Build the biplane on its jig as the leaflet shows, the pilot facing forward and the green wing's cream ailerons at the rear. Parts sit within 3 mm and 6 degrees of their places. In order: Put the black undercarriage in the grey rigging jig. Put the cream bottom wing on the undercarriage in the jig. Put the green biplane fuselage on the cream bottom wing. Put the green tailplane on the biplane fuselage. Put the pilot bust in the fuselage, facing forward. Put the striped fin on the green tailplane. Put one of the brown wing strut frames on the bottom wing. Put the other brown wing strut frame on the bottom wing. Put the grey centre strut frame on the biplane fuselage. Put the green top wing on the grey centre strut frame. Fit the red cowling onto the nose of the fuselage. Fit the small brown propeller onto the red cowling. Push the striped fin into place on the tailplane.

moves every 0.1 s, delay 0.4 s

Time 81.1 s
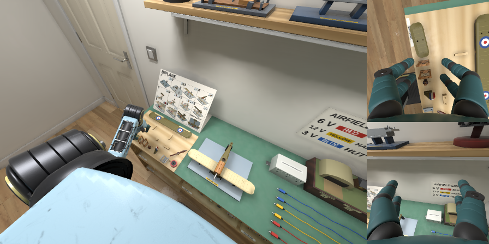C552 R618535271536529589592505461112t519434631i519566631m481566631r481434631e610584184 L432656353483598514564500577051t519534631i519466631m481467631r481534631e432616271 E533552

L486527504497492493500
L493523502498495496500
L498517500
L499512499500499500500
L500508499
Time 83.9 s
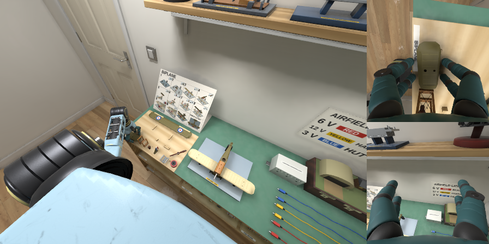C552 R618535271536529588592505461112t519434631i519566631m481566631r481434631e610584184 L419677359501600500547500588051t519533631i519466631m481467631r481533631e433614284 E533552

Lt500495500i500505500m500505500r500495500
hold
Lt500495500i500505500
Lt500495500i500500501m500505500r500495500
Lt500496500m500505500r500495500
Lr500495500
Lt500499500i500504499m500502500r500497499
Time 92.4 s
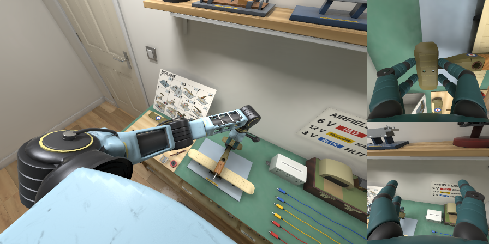C552 R617535270536529588592505461112t519434631i519566631m481566631r481434631e609584184 L566653333500600500439500421039t519525631i519471631m481473631r481528631e494589306 E533552

hold
L497499499
hold
hold
L498499500
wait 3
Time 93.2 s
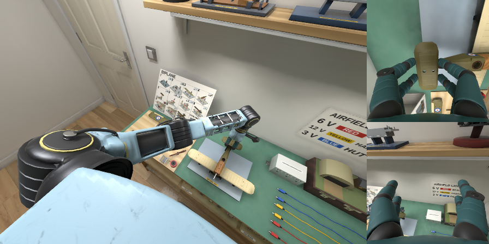C552 R617535270536529588592505461112t519434631i519566631m481566631r481434631e609584184 L566653333500600500439500421039t519525631i519471631m481473631r481528631e494589306 E533552

L498500500
L499501500
L499503500
L499503500
L499504500
L499504500
L499505500500500500500
L498506500
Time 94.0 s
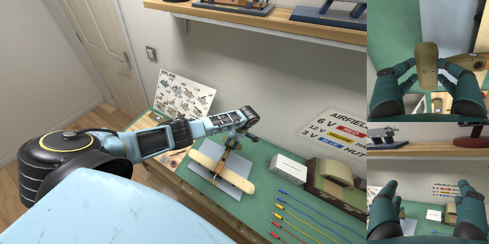C552 R617535270536529588592505461112t519434631i519566631m481566631r481434631e609584184 L566654333500600500439500421039t519525631i519471631m481473631r481528631e495589305 E533552

L498505500
L498504500
L499502499500500500500
L499501499
hold
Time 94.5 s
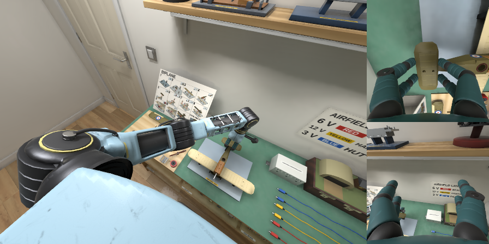C552 R617535270536529588592505461112t519434631i519566631m481566631r481434631e609584184 L566657333500600500439500421039t519525631i519471631m481473631r481528631e496588305 E533552

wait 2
Lt500497499i500504499m500504499r500497499
Lt500499500i500499500m500499500r500499500
Lt500502500i500498500m500498500r500502500
Lt500504500i500496500m500496500r500504500
Lt500508500i500494500m500494500r500507500
Li500496500r500505500
Li500499500
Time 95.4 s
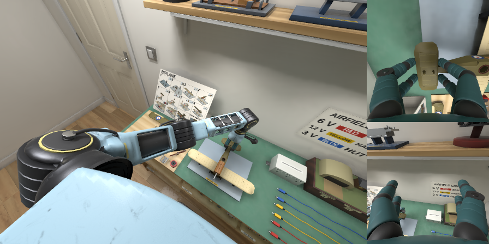C552 R617535270536529588592505461112t519434631i519566631m481566631r481434631e609584184 L566657333500600500439500421041t519526631i519469631m481471631r481529631e497588304 E533552

hold
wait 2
L498498500
L498495500
L498491500
L498488499
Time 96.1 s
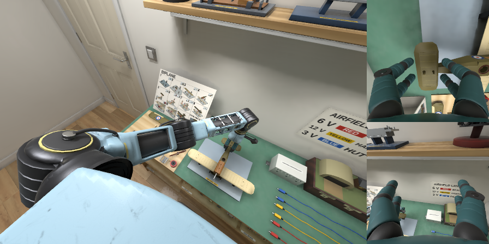C552 R617535270536529588592505461112t519434631i519566631m481566631r481434631e609584184 L566657333500600500439500421053t519534631i519465631m481466631r481534631e497588304 E533552

L498487499
L498489499
L498491500
hold
hold
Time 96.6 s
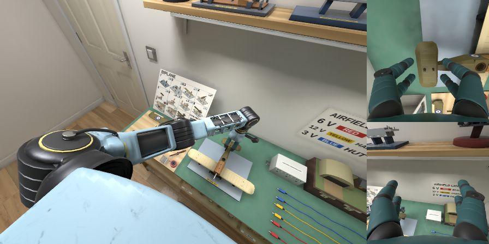C552 R617535270536529588592505461112t519434631i519566631m481566631r481434631e609584184 L566654333500600500439500421053t519534631i519465631m481466631r481534631e495588305 E533552

hold
hold
L491494499499500499500t500488500i500512500m500512500r500488500
L482489500498501498500
L467490501497502496500t500488500i500512500m500512500r500488500
L453496501495503494500t500495500i500506500m500505500r500495500e444527514
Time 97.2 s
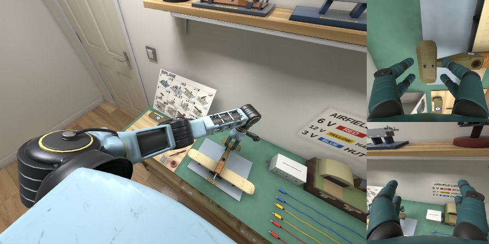C552 R617535270536529588592505461112t519434631i519566631m481566631r481434631e609584184 L566652333500600500439500421053t519534631i519465631m481466631r481534631e495588306 E533552

L439502501494503493500t500496500i500505500m500504500r500496500
L431504501492504492500i500505498m500503499r500497499
L427506501491505491500t500492497i500513495m500513496r500487496
L426506502490505490500t500498499i500505499m500504499r500496499
L426506502490506490500t500494498i500510497m500509497r500491497
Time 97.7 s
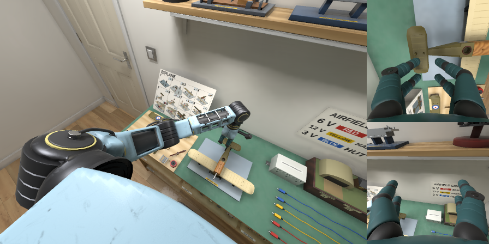C552 R617535270536529589592505461112t519434631i519566631m481566631r481434631e609584184 L553649334507600495437500422025t519520631i519479631m481478631r481522631e476598310 E533552

L427506502490506490500t500504501i500494502m500496502r500504502
L427506502489506490500t500504501
L427506502489506490500t500504502
L426506503488506490500
L427506503488506490500i500499501
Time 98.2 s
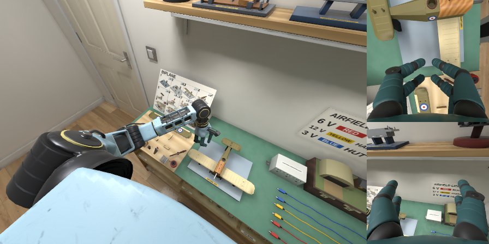C552 R617535270536529589592505461112t519434631i519566631m481566631r481434631e609584184 L523652334521596481431501427010t519514629i519488628m481487628r481513629e443604309 E533552

L427506503488506490500
L427507502489506490500
L428506502489505491500
L429506502489505492500
L431506502490505493500
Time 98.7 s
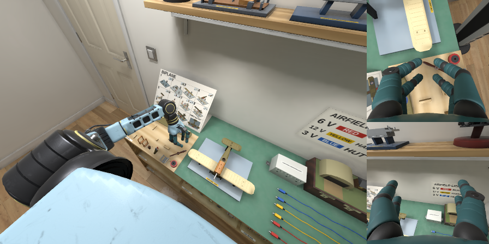C552 R618535270536529589592505461112t519434631i519566631m481566631r481434631e610584184 L492654335532587464425500433021t519518631i519481631m481482631r481518631e419598303 E533552

L436506501491504494500
L444507501493504495500
L454509500494503496500
L468512499496502497500
L481514499497501499500
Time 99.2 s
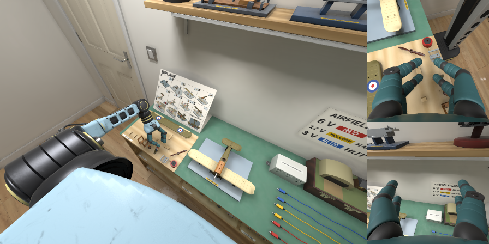C552 R618535271536529589592505461112t519434631i519566631m481566631r481434631e610584184 L463657336540576449421500439021t519518631i519481631m481482631r481518631e408591299 E533552

L491513499
L496511499
L499508499500501500500
L500506499
hold
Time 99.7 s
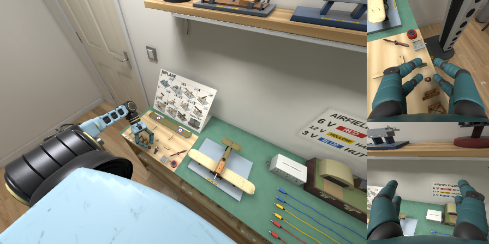C552 R618535271536529588592505461112t519434631i519566631m481566631r481434631e610584184 L450662336542571443419500441021t519518631i519481631m481482631r481518631e409591300 E533552

hold
hold
hold
hold
hold
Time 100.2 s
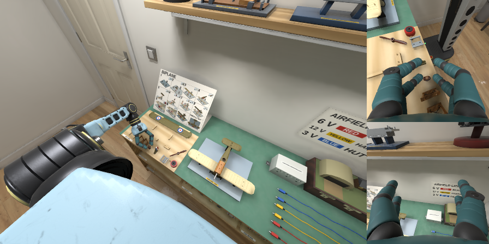C552 R618535271536529588592505461112t519434631i519566631m481566631r481434631e610584184 L449664336541571443419500441021t519518631i519481631m481482631r481518631e411593301 E533552

L501499499
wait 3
L501506499500501500500
L501511498500502500500
L501514498
L501512499
L501508499500501500500
hold
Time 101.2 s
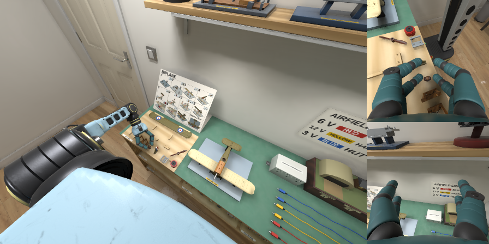C552 R618535271536529588592505461112t519434631i519566631m481566631r481434631e610584184 L450666336541570442418500442021t519518631i519481631m481482631r481518631e412594301 E533552

hold
hold
Lt500495500i500505500m500504500r500496500
hold
Lt500495500i500505500m500504500r500496500
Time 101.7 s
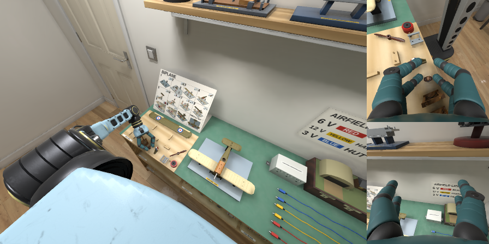C552 R618535271536529588592505461112t519434631i519566631m481566631r481434631e610584184 L450669336540570441418500443021t519518631i519481631m481482631r481518631e414595302 E533552

Lt500495500i500505500m500504500r500496500
Li500504500m500504500r500496500
Lt500499500i500501500m500501500r500499500
Lt500497498i500505498m500505498r500495498
hold
Lt500496499i500506498m500507498r500493498
